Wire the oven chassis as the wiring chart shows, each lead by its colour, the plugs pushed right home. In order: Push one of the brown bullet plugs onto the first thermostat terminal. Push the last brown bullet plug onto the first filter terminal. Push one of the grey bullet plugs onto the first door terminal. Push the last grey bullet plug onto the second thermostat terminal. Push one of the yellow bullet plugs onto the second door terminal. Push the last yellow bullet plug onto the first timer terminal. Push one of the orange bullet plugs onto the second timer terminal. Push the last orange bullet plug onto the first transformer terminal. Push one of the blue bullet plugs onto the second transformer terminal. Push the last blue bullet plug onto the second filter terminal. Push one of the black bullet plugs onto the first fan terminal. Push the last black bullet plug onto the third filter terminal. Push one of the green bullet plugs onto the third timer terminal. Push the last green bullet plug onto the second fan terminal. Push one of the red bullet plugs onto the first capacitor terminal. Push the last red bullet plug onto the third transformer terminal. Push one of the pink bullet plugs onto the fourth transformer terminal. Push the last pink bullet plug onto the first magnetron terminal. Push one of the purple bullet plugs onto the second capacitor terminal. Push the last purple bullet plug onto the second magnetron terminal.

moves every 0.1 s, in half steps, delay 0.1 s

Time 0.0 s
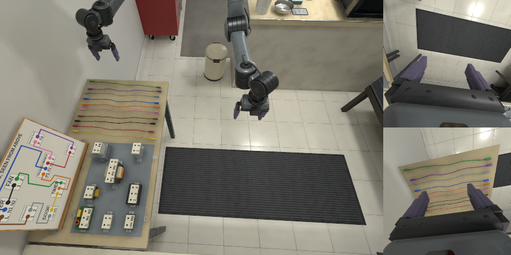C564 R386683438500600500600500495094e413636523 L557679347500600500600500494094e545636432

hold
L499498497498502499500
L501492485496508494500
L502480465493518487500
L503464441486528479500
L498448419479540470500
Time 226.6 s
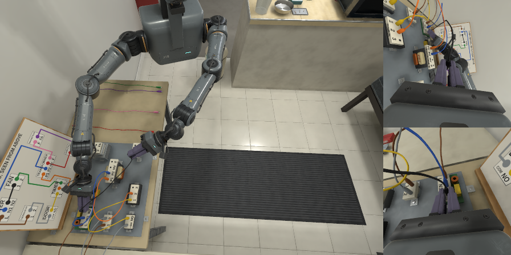C564 R372737255494554416400501507010e374678386 L431692307412526459459415533010e521675409

R500532514
hold
hold
R501520508
R500510502
R500504500
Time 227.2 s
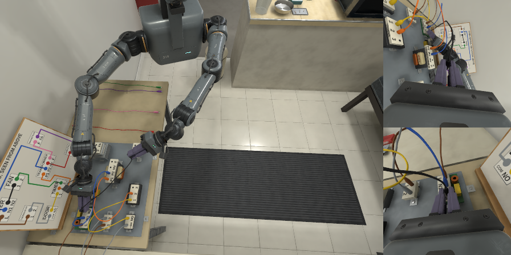C564 R372737255494554416400501507010e374678387 L431692307412526459459415533010e521675409

R500498500
R500498500
hold
hold
R500500500
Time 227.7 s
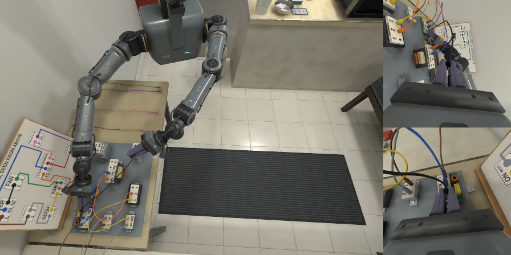C564 R372737255494556418400500507010e376678385 L431692308412526459459415533010e521675409

R500502500500500500513
hold
hold
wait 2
R500502500
R500498502
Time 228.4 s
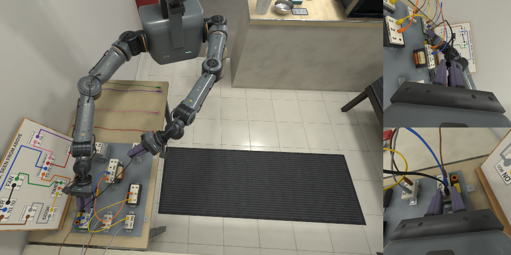C564 R372737255494557418400500507023e376678385 L431692308412526459459415533010e521675409

R501490508
R501480516
R501466529
R497456544
R476448559
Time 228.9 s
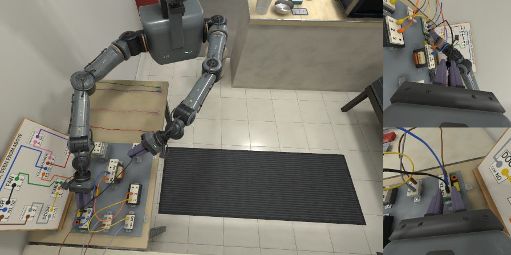C564 R372731260494556418400500507023e370674389 L431692307412526459459415533010e521675409

R452446569
R441444573
R445442574 L500504500
R462438571503500505500 L504516503501500492500
R482434570508498512500 L507530505501500484500
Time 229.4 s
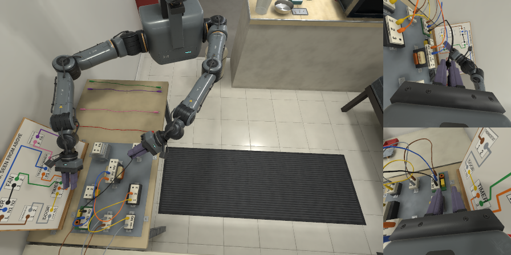C564 R359716279494557418400500507023e349668408 L431693308413527460459415533010e521675409

R502436573513494518500 L509532508499500480500
R516442576514490523500 L509530508499500480500
R533444570514484525500 L507526505499498482500
R550444561512480526500 L505522505500500486500
R565442550508480524500 L508516503500500488500
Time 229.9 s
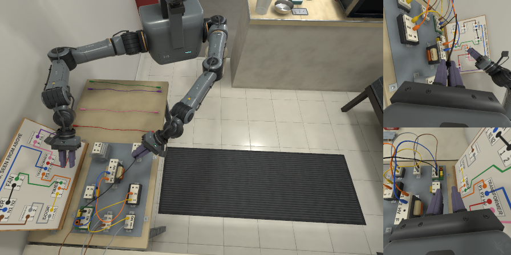C564 R364699299490563423402480496023e341666419 L433701310419542459444424533010e522672409

R572442543505478521500 L508512503498500488500
R576446539503476519500 L506510503498500488500
R581450538503476517500e514464492 L503510505498500489500
R583452534502478514500e518458491 L501508504497498491500
R585454535500478512500 L504506503497498491500
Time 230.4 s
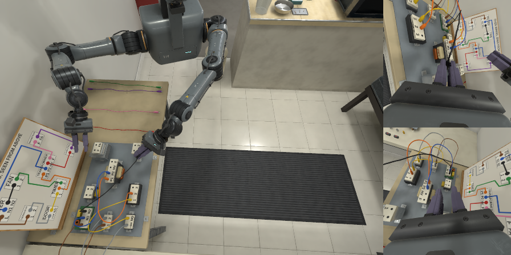C564 R387682312495563423412461474023e344657418 L434705311424550458436431534010e522670409

R587460537500476512500 L504506503499500492500
R589464537500476512500 L502504502499500494500
R589468539500478510500e524460488 L500504502497500493500
R590472542501478508500e526454492 L502504500497500493500
R590478544503478509500e528458491 L504504501499500494500
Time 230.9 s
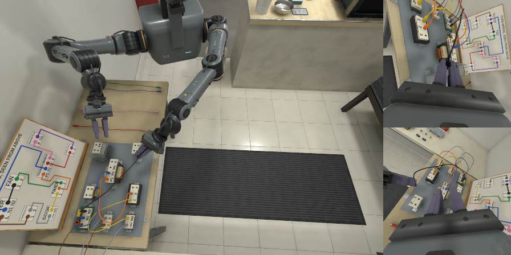C564 R409673321504563422423453458023e348649416 L435706311428554457432436535010e522668410

R590484546503478509500e529456495 L504502503499500494500
R589488550503478509500e530450501 L502500502497500495500
R588492554503476509500e531456499 L502502500497500495500
R588498555505476507500e532464493 L502504502499500494500
R586502557507478507500e534466492 L500502502499500494500
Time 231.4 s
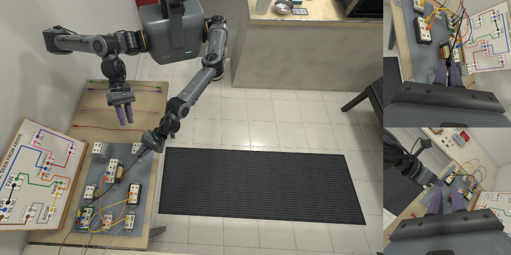C564 R434670335515566426438448441023e356637415 L436706311430557456428440536010e522667410

R583506561507478507500e536468490 L500500500497500495500
R577512562507478507500e534472492 L502500502497500495500
R562512553505482507500 L502500502
R542510538505488505500 L500500500498500498500
R521506520504492503500
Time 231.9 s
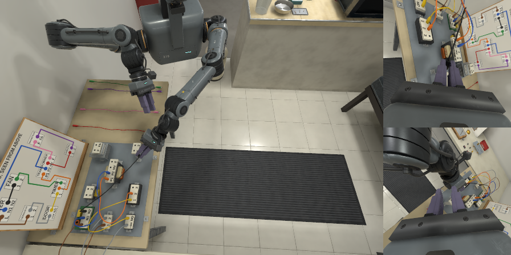C564 R455672351524571434454448428023e367628412 L436707312433559454426444537010e521665410

hold
L500500500
hold
hold
L502500498
R500500500 B500500499
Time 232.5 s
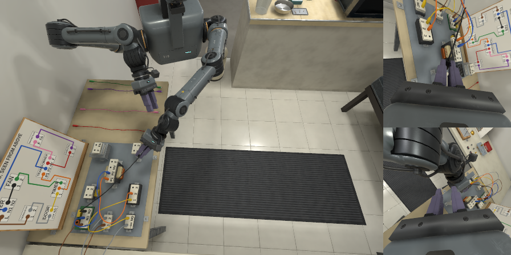C564 R455672352525572435456448427023e367628412 L436707312433559454426445538010e521665410

L504500499500498500500 B500500497
L508500499 B500500497
L510500500500498500500 B500500496
L512500498 B500500495
L512500498500498500500 B500500495
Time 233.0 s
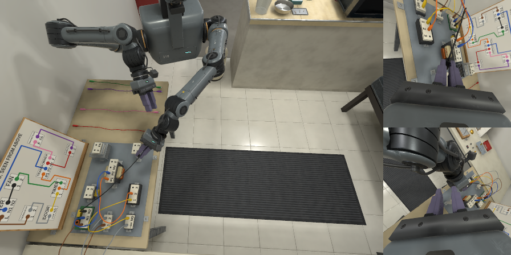C564 R454672352524572434455448427023e366628413 L436707312433559454426445537010e523665409

L514500498 B500500494
L517500496500496500500 B500500493
L521500495 B500500492
L521500497502498500500 B500500492
L523500495500496500500 B500500491
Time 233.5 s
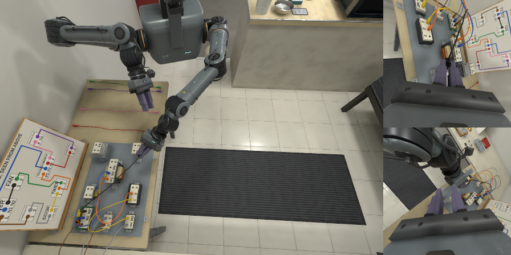C564 R450672352522572434453448428023e364628416 L436707312433559454426444537010e525665408

L525500495500496500500 B500500490
L527500495500496500500 B500500489
L529500495500496500500 B500500488
L531500495500494500500 B500500487
L533500493500494500500 B500500487
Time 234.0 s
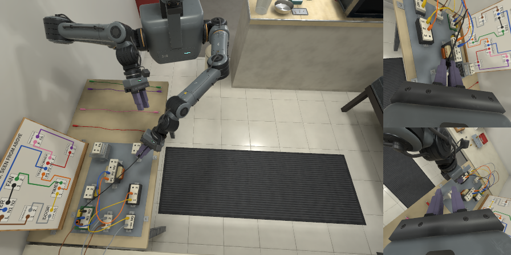C564 R444672354519572433450448431023e361628421 L436707312433559454426444537010e529664404

L535500495500494500500 B500500487
L536500495500494500500 B500500486
L539500492500494500500 B500500485
L538500492500494500500 B500500484
L540500494500494500500 B500500483
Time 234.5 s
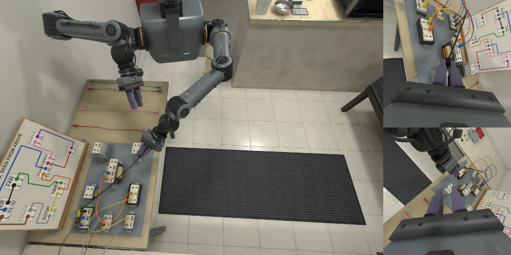C564 R437672355516572432446448433023e358628426 L436707312433559454425445537010e532664402

L542500493500494500500 B500500483
L544500493500492500500 B500500482
L544500492500492500500 B500500482
L546500491500494500500 B500500481
L548500491502494500500 B500500481
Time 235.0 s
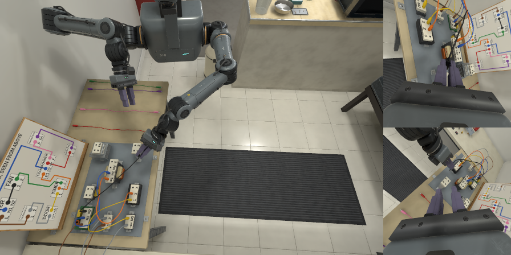C564 R428672358511572431442448437023e354628434 L436707312433559454425445537010e536663397

L550500492502492500500 B500500480
L550500491500492500500 B500500480
L551500490500492500500 B500500479
L551500491500490500500 B500500479
L553500490500490500500 B500500478
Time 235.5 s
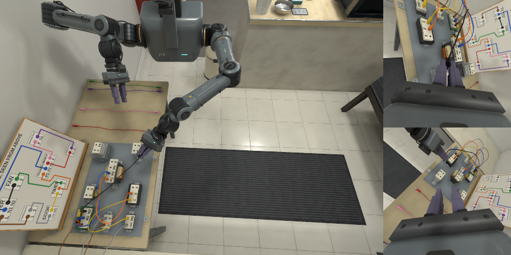C564 R418672362505572430437448442023e351628443 L436707312433559455426444537010e540663393

L555500491500492500500e541492507 B500500478
L557500490500492500500 B500500478
L557500491500490500500 B500500477
L557500490500490500500 B500500477
L557500491500492500500 B500500477
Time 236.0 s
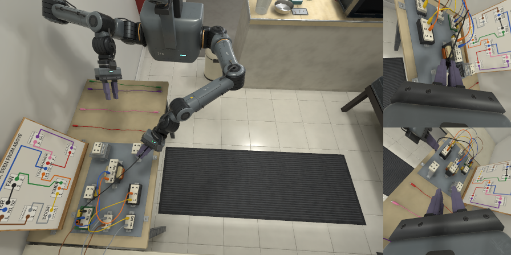C564 R407672367499572430432448448023e347628453 L436707312433559454426444537010e543662388

L557500490500492500500 B500500476
L559500490500490500500 B500500476
L560500491500490500500 B500500476
L559500490500490500500 B500500476
L559500489500490500500 B500500475
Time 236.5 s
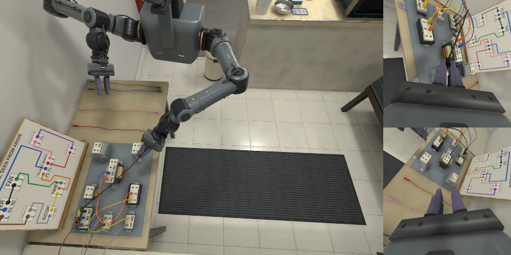C564 R397672373493572430428448454023e345628465 L437707312433559454426444537010e547663384

L560498490500490500500 B500500475
L560498490500490500500e542492513 B500500475
L562500489500490500500 B500500475
L562502489500490500500 B500500475
L561500491500490500500 B500500476
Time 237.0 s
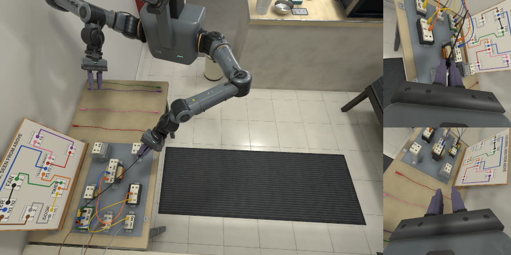C564 R386672381486572431424448461023e343628477 L437707312433559454426444537010e549662379

L561500489500490500500 B500500475
L560500488500490500500 B500500475
L561500489500490500500 B500500475
L562500490500490500500 B500500476
L561500491502490499500 B500500476
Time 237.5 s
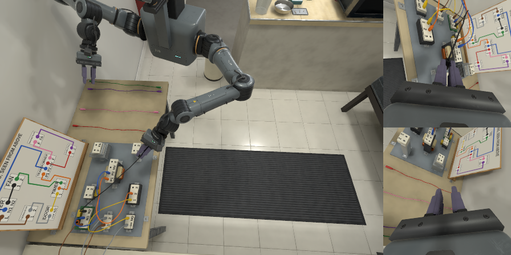C564 R376672389480572433420448469023e343628490 L437707312433558454426444537010e551664375

L561500490502490499500 B500500475
L560500489500490500500e542498518 B500500475
L559502490500490500500 B500500476
L557500490500492500500 B500500477
L557500489500492500500 B500500477
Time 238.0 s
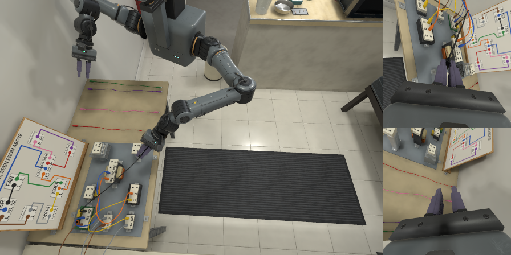C564 R367672399473572435418448477023e343628502 L437707312433559454425444536010e552664372

L558500490500490500500 B500500477
L556500490499490498500 B500500477
L555500490499490498500 B500500477
L554500492500492500500 B500500477
L554500491500492500500 B500500478
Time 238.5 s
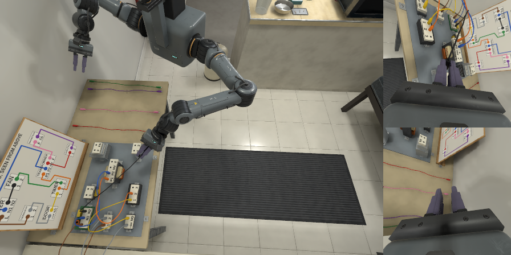C564 R359672409467572438416448485023e346628515 L436707312434559454425445537010e553667369

L554500490500492500500 B500500479
L552500490500492500500 B500500479
L550500491500492500500e535502520 B500500479
L549500491500490500500e533500519 B500500480
L547500492500492500500 B500500481
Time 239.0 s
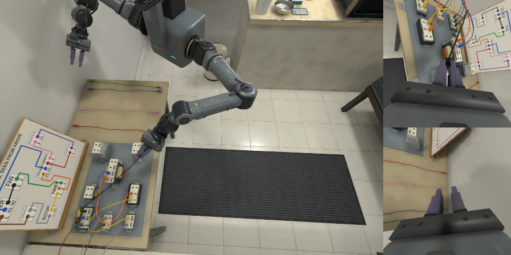C564 R354672418463572441415448491023e348628523 L437707311433559454425445537010e554669367

L548502493500492500500 B500500481
L545500492500492500500 B500500481
L544500493500494500500 B500500482
L541500492500494500500 B500500483
L541500492500492500500 B500500484
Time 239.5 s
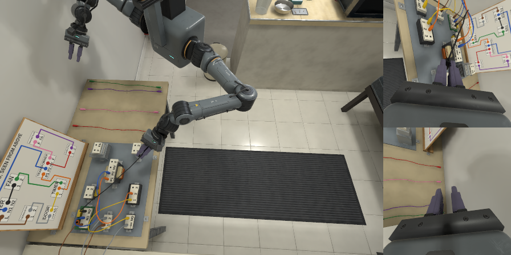C564 R348672427458572444414448498023e351628534 L437707312433559454426445537010e554672366

L539500493500492500500 B500500484
L538500494500494500500 B500500484
L536500495500496500500 B500500485
L534500494500494500500 B500500486
L534500494500494500500 B500500487
